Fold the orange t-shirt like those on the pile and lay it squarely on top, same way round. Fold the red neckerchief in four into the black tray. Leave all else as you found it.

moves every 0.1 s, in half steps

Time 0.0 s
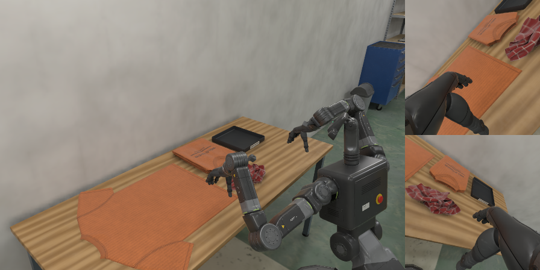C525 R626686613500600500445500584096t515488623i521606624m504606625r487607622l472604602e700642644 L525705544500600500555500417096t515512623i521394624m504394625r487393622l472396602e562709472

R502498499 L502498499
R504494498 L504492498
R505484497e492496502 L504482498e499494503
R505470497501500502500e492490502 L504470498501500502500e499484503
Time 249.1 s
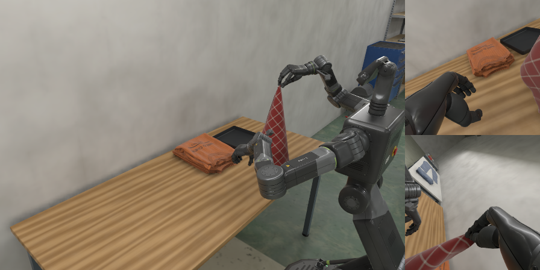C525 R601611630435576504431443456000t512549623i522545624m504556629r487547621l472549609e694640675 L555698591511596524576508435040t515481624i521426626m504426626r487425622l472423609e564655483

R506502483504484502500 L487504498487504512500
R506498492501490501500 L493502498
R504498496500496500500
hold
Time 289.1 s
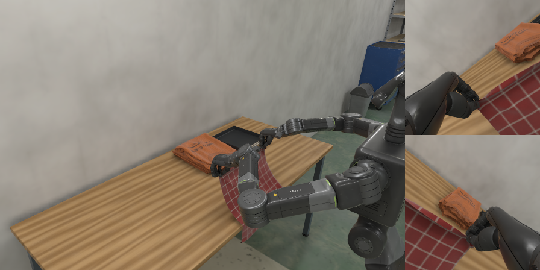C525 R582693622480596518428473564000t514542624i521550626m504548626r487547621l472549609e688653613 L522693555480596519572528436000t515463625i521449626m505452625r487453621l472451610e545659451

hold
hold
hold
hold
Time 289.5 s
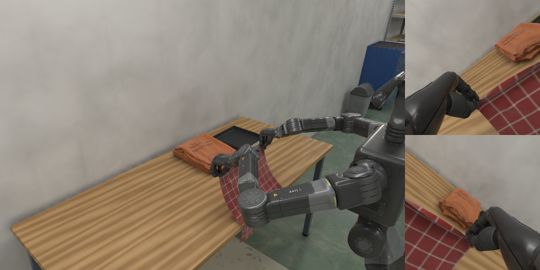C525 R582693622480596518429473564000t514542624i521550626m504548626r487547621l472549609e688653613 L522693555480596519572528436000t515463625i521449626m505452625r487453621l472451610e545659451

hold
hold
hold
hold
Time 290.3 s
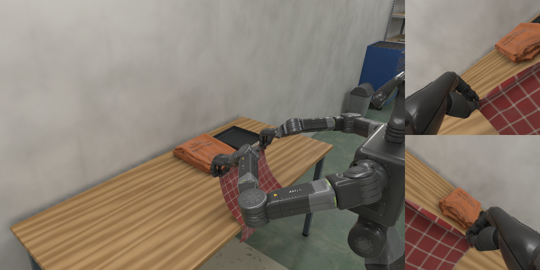C525 R582693622480596518429473564000t514542624i521550626m504548626r487547621l472549609e688653613 L522693555480596519572528436000t515463625i521449626m505452625r487453621l472451610e545659451

R497496505 L494496503
R489498512501500501500 L487498509
R479498519e483494499 L478498517501500501500
R473500524501500501500 L473500524
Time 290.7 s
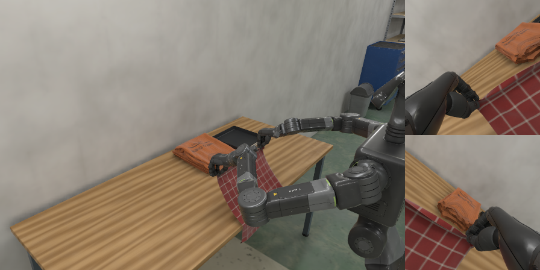C525 R579693624479596519429472564000t514542624i521550626m504548626r487547621l472549609e686653613 L519694558479596519571528436000t515463625i521449626m505452625r487453621l472451610e545659452

R469500528503500503500 L469500528501500504500
R469502531 L467500529
R469500528503500503500 L469498528503500503500e501494528
R470498527 L470498527
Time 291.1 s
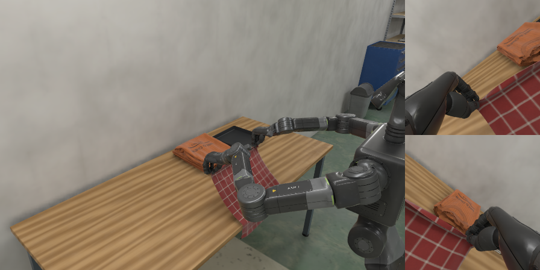C525 R572695630478596520429470564000t514542624i521550626m504548626r487547621l472549609e681653612 L513695564478596520571530436000t515463625i521449626m505452625r487453621l472451610e546659458

R476498521 L475498520503498503500
R484498515501500501500 L482500513
R493498507 L491496508
hold
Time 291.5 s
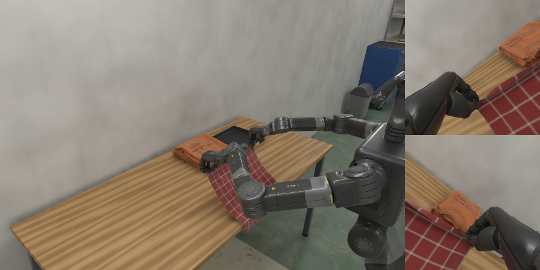C525 R569695633477595520429470564000t514542624i521550626m504548626r487547621l472549609e677654611 L510695567477595520571531437000t515463625i521449626m505452625r487453621l472451610e546659462

L501496499
hold
L500498497
hold
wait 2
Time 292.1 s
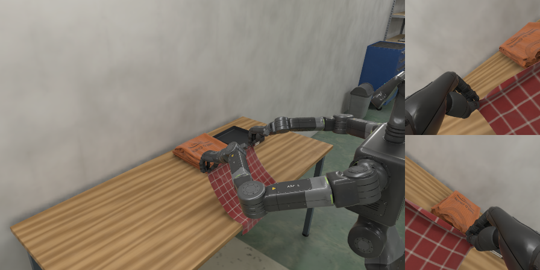C525 R569695633477595520429470564000t514542624i521550626m504548626r487547621l472549609e677654611 L510695567477595520571531437000t515463625i521449626m505452625r487453621l472451610e546659462

hold
hold
hold
hold
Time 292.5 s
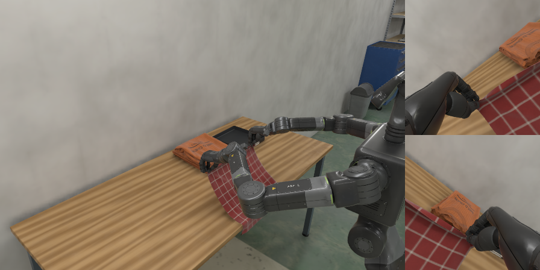C525 R569695633477595520429470564000t514542624i521550626m504548626r487547621l472549609e677654611 L510695567477595520571531437000t515463625i521449626m505452625r487453621l472451610e546659462

hold
hold
hold
hold
hold
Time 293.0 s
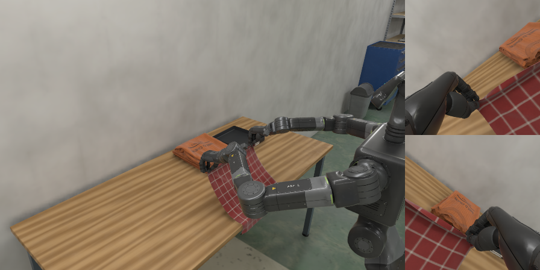C525 R569695633477595520429470564000t514542624i521550626m504548626r487547621l472549609e677654611 L510695567477595520571531437000t515463625i521449626m505452625r487453621l472451610e546659462

R495498507501500501500 L494498505501500501500
R486500515503500503500 L487500512
R481500517503500503500 L481500517503502503500
R481500517503500503500 L478500517
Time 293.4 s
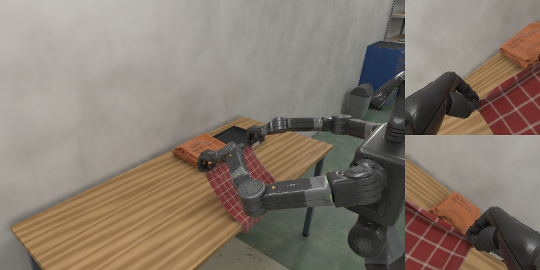C525 R566695636476595521430468563000t514542624i521550626m504548626r487547621l472549609e675654610 L506695569476595522570532437000t515463625i521449626m505452625r487453621l472451610e546659464

R481500517504500504500 L479500516503500503500
R484500515 L484500515503500503500
R490498509 L490498509
hold
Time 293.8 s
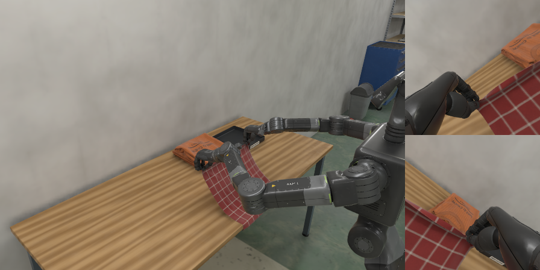C525 R563696639474594523430466563000t514542624i521550626m504548626r487547621l472549609e672655609 L503696572475594523570534437000t515463625i521449626m505452625r487453621l472451610e547659467

R501496499
hold
hold
hold
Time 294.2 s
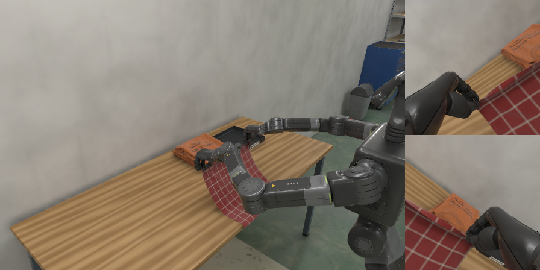C525 R563695639474594523430466563000t514542624i521550626m504548626r487547621l472549609e672655609 L503695572475594523570534437000t515463625i521449626m505452625r487453621l472451610e547659467

hold
hold
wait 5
R510498491501500501500 L510498491501500501500
R521498481e519498507 L521500481
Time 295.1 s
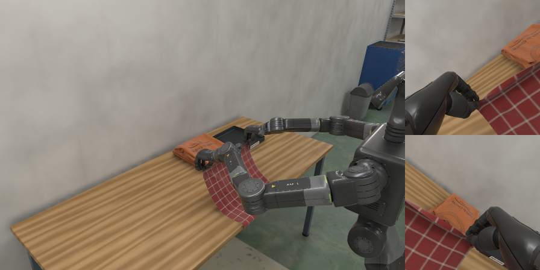C525 R564696638474594523430465563000t514542624i521550626m504548626r487547621l472549609e673655609 L504696571474594523570534437000t515463625i521449626m505452625r487453621l472451610e547659467

R533502471503500503500 L533502471504500502500
R540504464503500503500 L540504464e497510460
R545512460503500503500 L545510460503498503500e497508457
R545512460503500503500 L546514459503498503500e501514459
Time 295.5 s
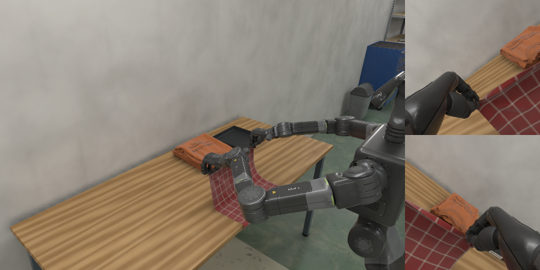C525 R571697631472593525431462562000t514542624i521550626m504548626r487547621l472549609e680656611 L512697565472593525569537438000t515463625i521449626m505452625r487453621l472451610e546661459

R545518460503500503500 L545520460503500503500e504520459
R543522461503500503500 L543520461503500503500e505520461
R540530461503500503500 L542528463503500503500
R540534461503500503500 L542534463503500503500
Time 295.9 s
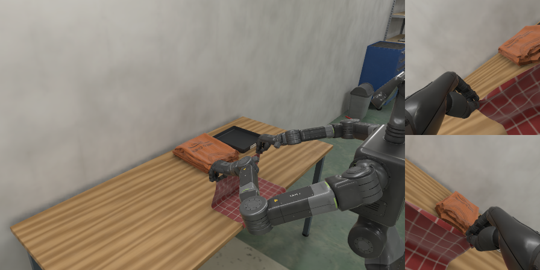C525 R580702623470591527432460561000t514542624i521550626m504548626r487547621l472549609e688660611 L521702557470592527569540439000t515463625i521449626m505452625r487453621l472451610e547666450

R542538463503500503500 L540538464503500503500
R540538464503500503500 L540538464504500504500
R539536465503500503500 L539536465504500504500
R537536464504500504500e529518493 L539536465504500504500
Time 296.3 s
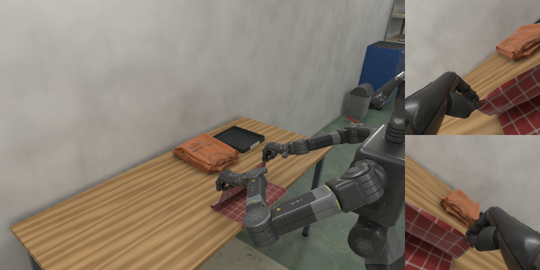C525 R588710616468590529433457560000t514542624i521550626m504548626r487547621l472549609e695666610 L528710550468590529567544440000t515463625i521449626m505452625r487453621l472451610e550671443

R539536465504500504500 L539536465503500503500
R539538465504500504500 L539538465503500503500e514518471
R539538465504500504500 L539538465504500504500e513518472
R537538467504500504500 L537538464504500504500
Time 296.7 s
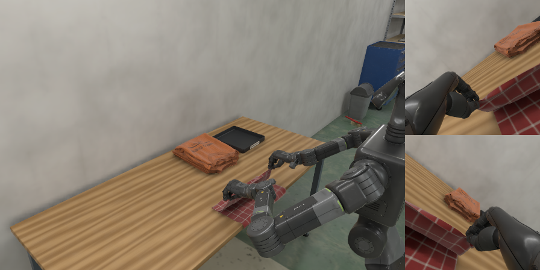C525 R595718610465588531435453559000t514541624i521550626m504548626r487547621l472549609e700670608 L536718544465588532566547441000t515463625i521449626m505452625r487453621l472451610e553675437

R537538467504500504500 L539540465504500504500
R539540465504500504500 L539538465504500504500
R537538464504500504500 L537538467504500504500
R539538465504500504500e521518487 L539538465504500504500
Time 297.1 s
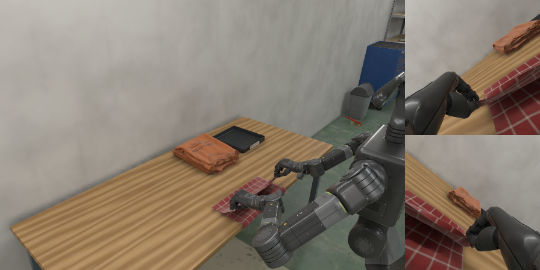C525 R602726603462586534436449558000t514541624i521550626m504548626r487547621l472549609e706676605 L543726537463586534564551443000t515463625i521449626m505452625r487453621l472451610e557680431

R537540467504500504500 L537540467504500504500
R534542469504500504500 L533542468504500504500
R531544472503500503500 L530544470
R527542476503500503500 L528542475503500503500e516516488
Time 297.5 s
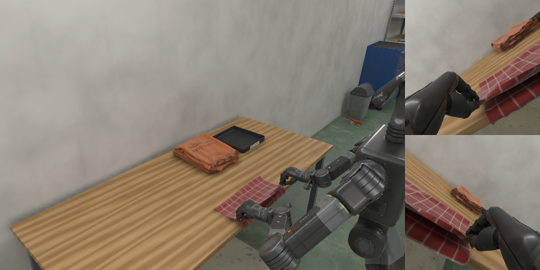C525 R609734597460584536437446556000t514541624i521550626m504548626r487547621l472549609e709680602 L550735531460584536563553444000t515463625i521449626m505452625r487453621l472451610e562684427

R521536481 L521536481e512512495
R515528487 L513528488501500501500
R507514493 L507514493
hold
